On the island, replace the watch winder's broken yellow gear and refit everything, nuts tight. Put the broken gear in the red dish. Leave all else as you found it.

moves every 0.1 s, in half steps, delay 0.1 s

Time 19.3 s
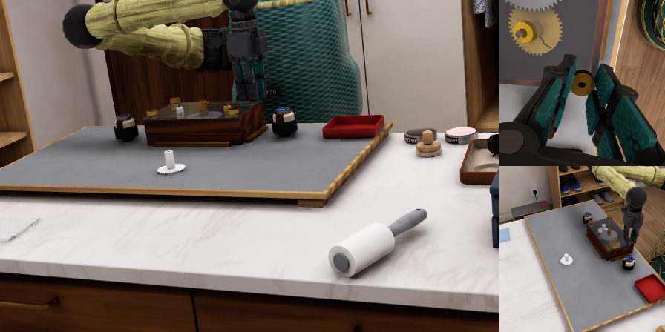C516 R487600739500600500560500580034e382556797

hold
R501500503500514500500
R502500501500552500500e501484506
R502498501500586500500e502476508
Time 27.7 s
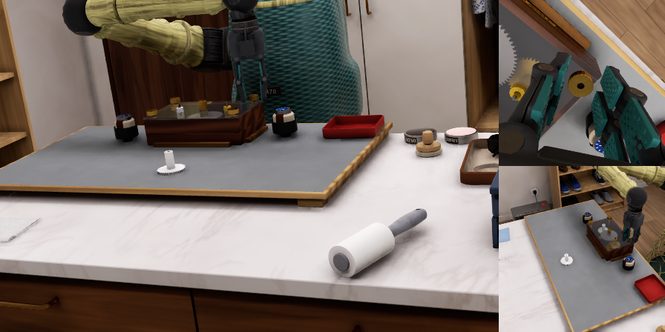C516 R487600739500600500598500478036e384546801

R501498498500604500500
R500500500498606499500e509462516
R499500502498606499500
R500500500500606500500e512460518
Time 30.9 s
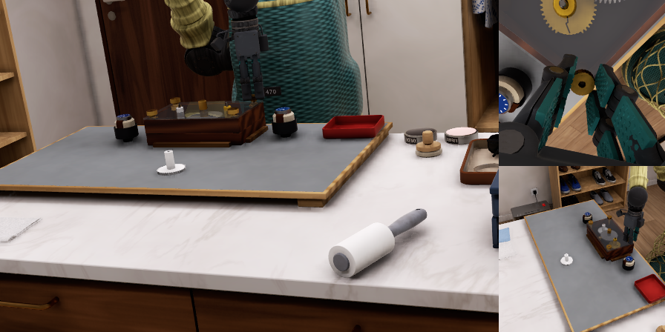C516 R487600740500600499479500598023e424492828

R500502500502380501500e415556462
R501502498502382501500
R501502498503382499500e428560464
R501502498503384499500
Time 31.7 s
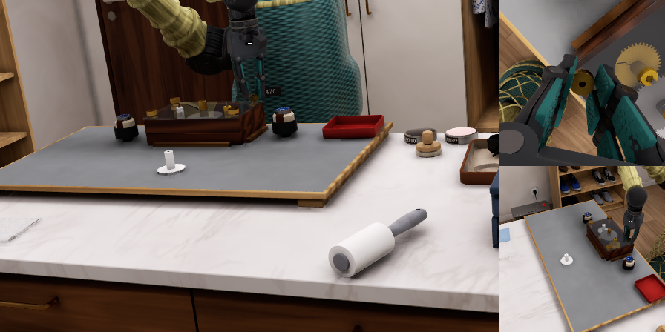C516 R487600740500600500408500461023e397515814

R503504499500388500500e464560471
R503504499500390500500
R503504499500390500500e474552475
R503504499502390501500e475556473
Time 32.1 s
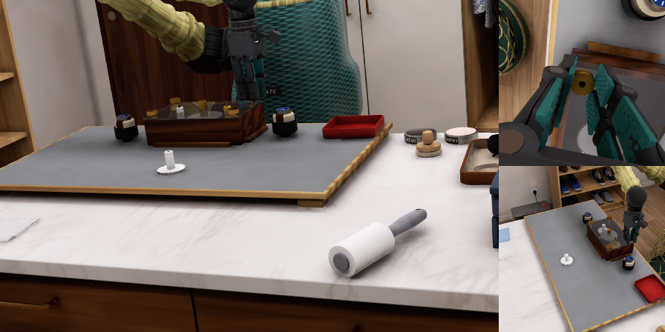C516 R486600739500600500467499405023e390526809

R503504499500392500500
R504504501500392500500e480550479
R504504501500392500500
R504504501501392498500e485548480
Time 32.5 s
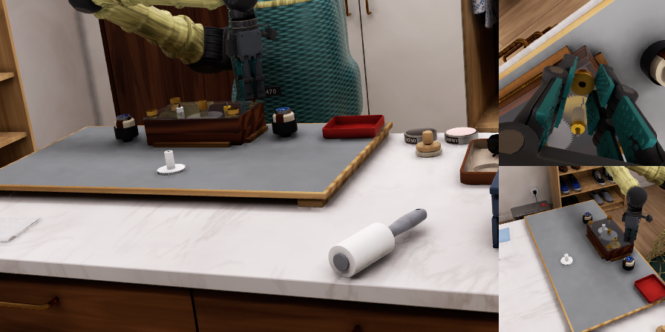C516 R486599739499600499546500411023e386536805

R504504501503392499500e487550479
R504504501502392501500
R503504502502394501500e491544482
R503504502503396499500
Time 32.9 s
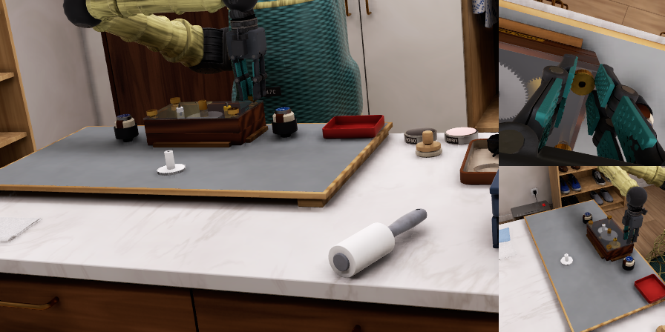C516 R486599739499600499596500472023e384545801

R503504502503396499500e494540484
R503504502500396500500e494542484
R503504502500396500500
R503504502503396499500e497536486
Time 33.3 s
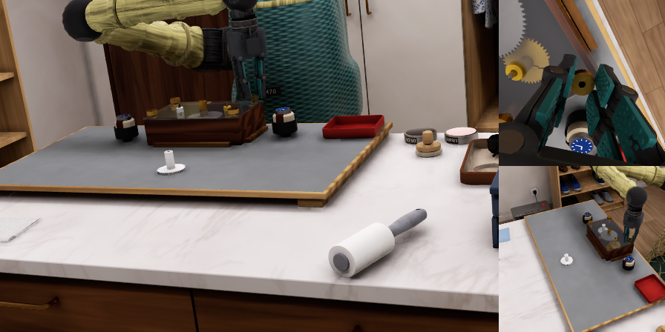C516 R487599739500600499588501548022e383553798

R503504502502408501500
R502504501500448500500
hold
hold
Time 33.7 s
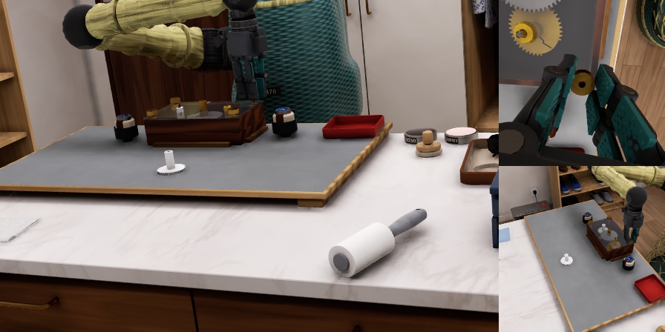C516 R487599739500600499561501580022e382556797

R502504501500498500514
hold
hold
hold
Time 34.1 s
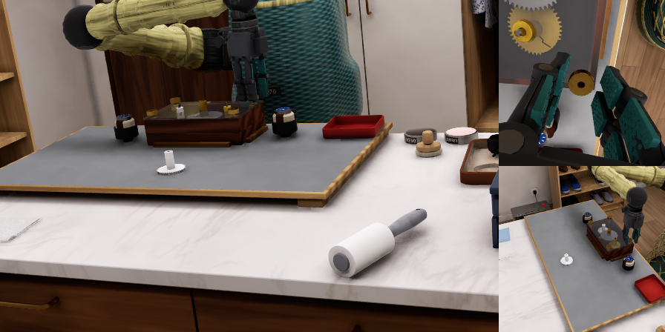C516 R487600739500600499560501580037e382556797

R500500500500502500500
R502500501500532500500e499498502
R502500501500572500500
R500498500500594500500e503472509
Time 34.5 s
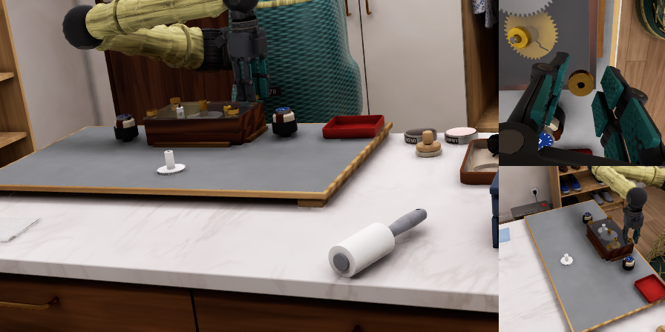C516 R487600739500600500579501561037e382554797

R500498500500602500500
R500500500500602500500e504468512
R500498500498602499500
R500498500498602499500e504466515
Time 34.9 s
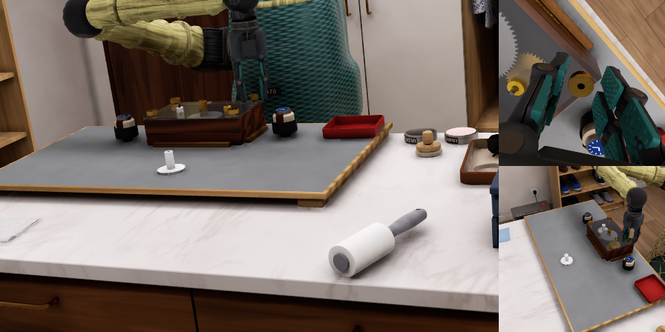C516 R487600739500600500599500488037e384547800

R500498500500604500500
R502500501500604500500e508466513
R503498499498606499500
R500500500498608499500e510460517
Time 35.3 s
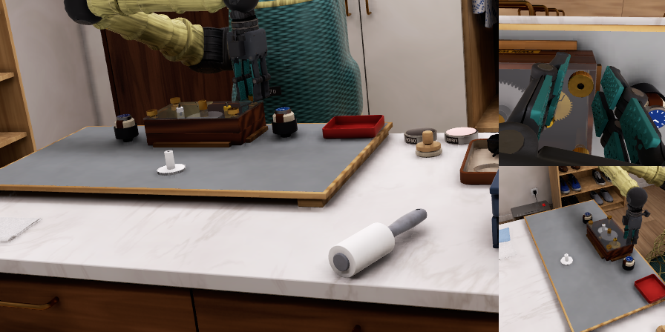C516 R487600739500600500561500421037e386539803

R500498500500606500500
R500500500500606500500e517458518
R500500500500606500500
R500500500498606499500e518458520
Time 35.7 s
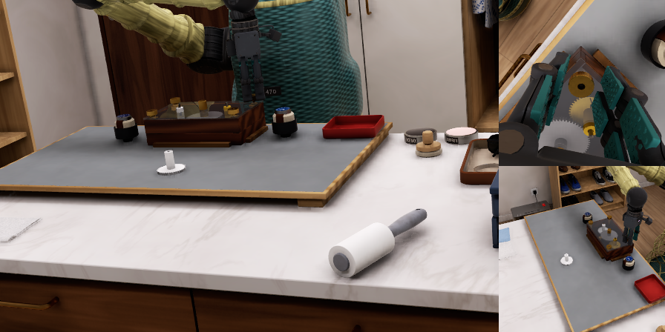C516 R487600739500600500483500401037e389529808

R500496500498606499500
R500498500500606500500e524454521
R502498501500606500500
R502500501500608500500e532450524
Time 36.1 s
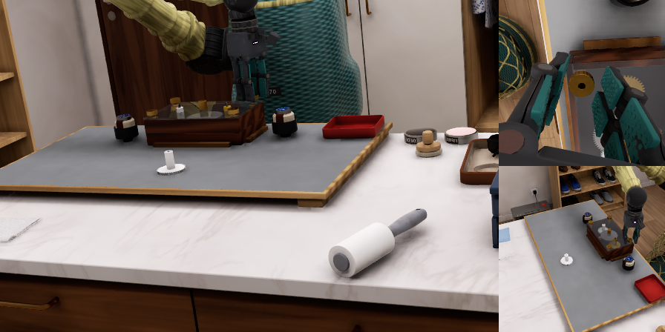C516 R487600739500600500417500445037e395518812

R500498500498610499500
R500500500498612499500e540448527
R502498501500612500500
R500498500500612500500e550448529
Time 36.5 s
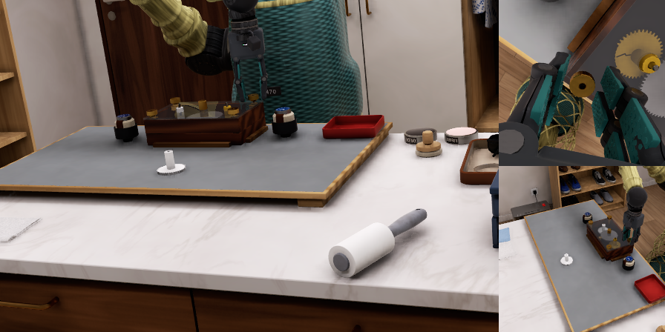C516 R487600739500600500403500526037e404507818

R500498500498614499500
R500500500498618499500e563446533
R500498500500618500500
R500498500500616500500e577450533
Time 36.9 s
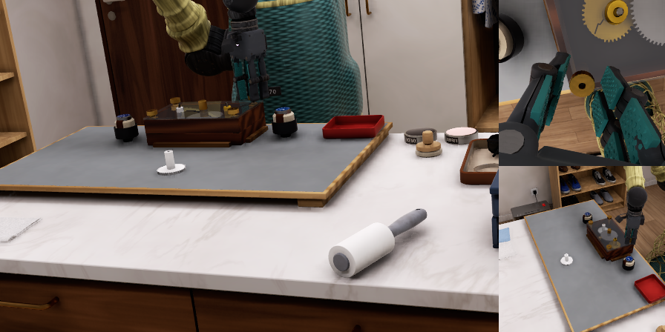C516 R487600739500600500460500591037e418495825

R502498501498616499500
R502498501498616499500e586458534
R500498500498616499476
R500498500500586500500e571476524
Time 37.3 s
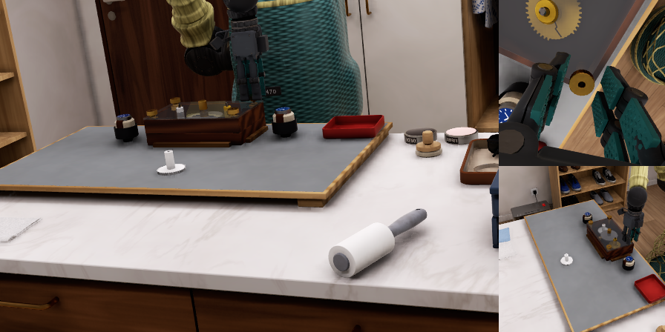C516 R487600739500600500546500589036e438485833

R500498500500538500500
hold
hold
R500502500500466500500
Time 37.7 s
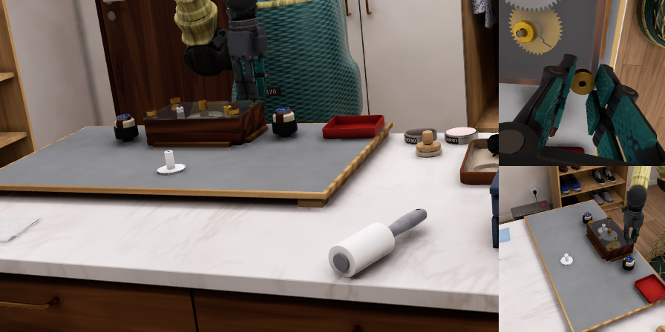C516 R487600739500600500561500579023e441484834

R500502500501418503500e432522476
R500502500502390501500
R498502499500382500500e403544466
R498502499500380500500
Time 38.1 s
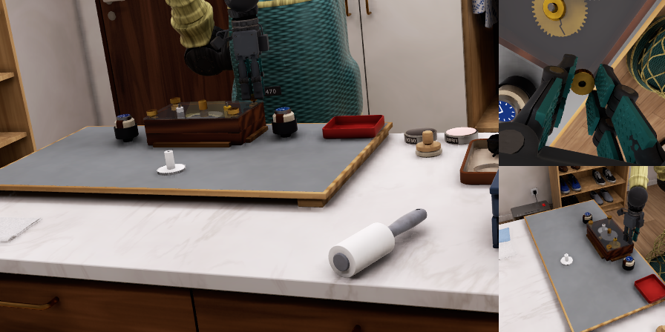C516 R487600740499600499493500600023e425491829

R498502499503380499500e409556463
R499502497503380499500
R499504497501380498500e424562463
R499504497500382500500e430564465
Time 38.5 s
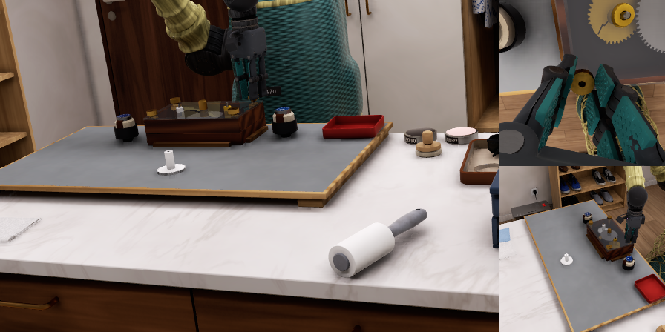C516 R487600740500600500418500557023e409502821

R501504498500384500500
R501504498500386500500e446560469
R501504498500386500500
R501504498501386498500e458560469
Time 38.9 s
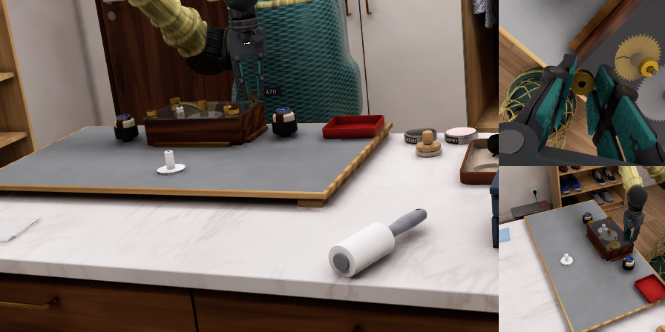C516 R487599740500600500403499474022e397514815

R501504498500390500500e462560470
R501504498500390500500
R503504499500390500500e472556474
R503504499500390500500
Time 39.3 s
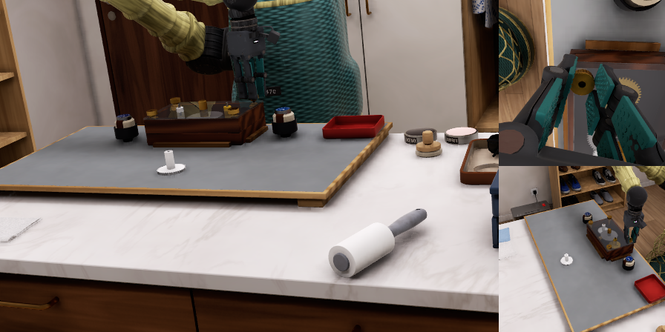C516 R487599740499600499454499411022e391525809

R503504499503392499500e478552475
R503504499500390500500
R503504499500390500500e481552478
R503504499501392498500
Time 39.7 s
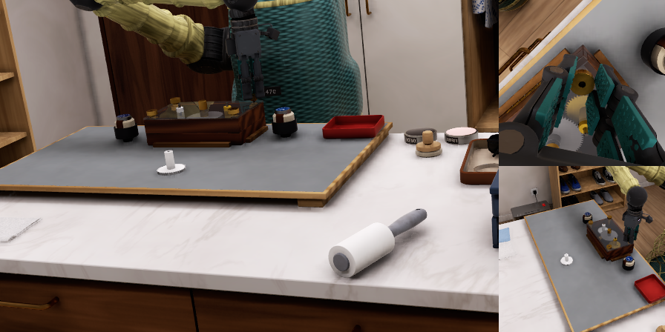C516 R487599739499600499533500406022e387535805

R503504499501392498500e485550480
R503504499500392500500
R503504499500392500500e491546482
R503504499500394500500
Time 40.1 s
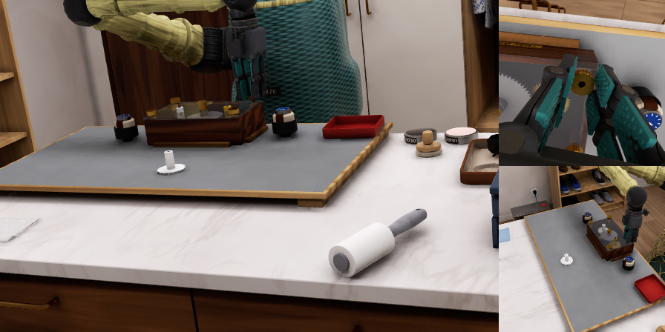C516 R487599739499600499591500459022e384544801

R503504499501394498500e492544483
R502504501502394501500e492544483
R502504501500396500500
R502504501501396498500e495538487
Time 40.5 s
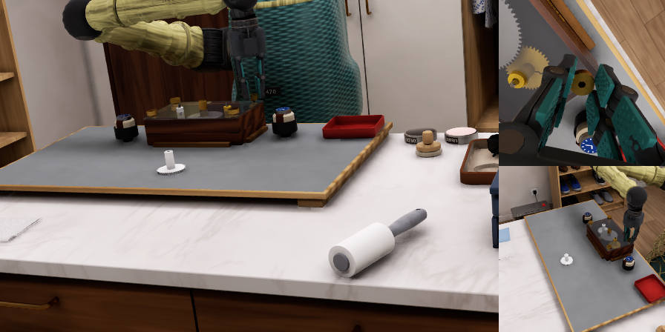C516 R487599739500600499594501535022e383552798

R502504501502396501500e497542483
R502502501500420500500
R502498501501460498500
R502496501
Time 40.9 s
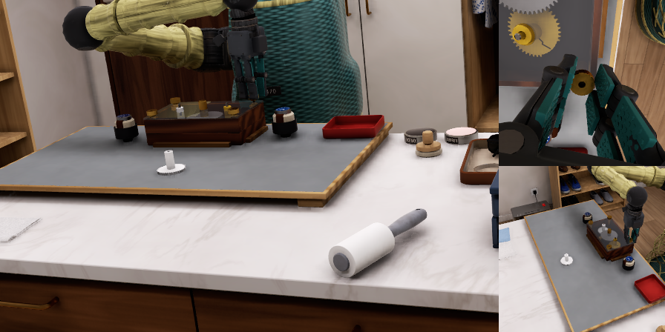C516 R487599739500600500561500580022e382557796

hold
R502496501
hold
hold
R501486498500526500500
